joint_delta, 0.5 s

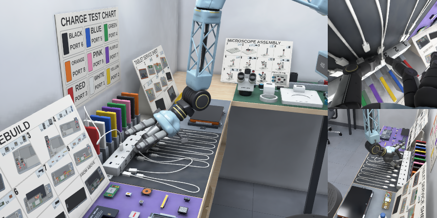R joints 2 64 -3 112 -34 -50 -36, 800 60 35, 71 36 -61, 10 80 60, 13, tips 0 -19 176, 30 124 157, 0 17 178, -30 125 157. Torso joints 597. Base. Camera 640 1054 574, 7 -93 -36, -100 -8 1

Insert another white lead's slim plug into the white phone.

R501500500499499499500487t500522490i500493506m500467483r500493506 B500500500
